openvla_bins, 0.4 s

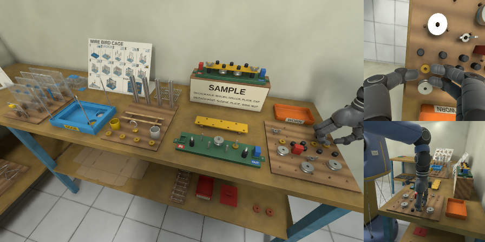R 605 86 673, 0 74 67, -98 -12 14, 22, tips 0 -23 158, 15 22 160, -15 21 160. Camera 544, -1 -75 -67

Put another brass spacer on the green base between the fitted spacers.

127 139 137 128 128 128 37 128 128 128 128 128 128 128 128 128
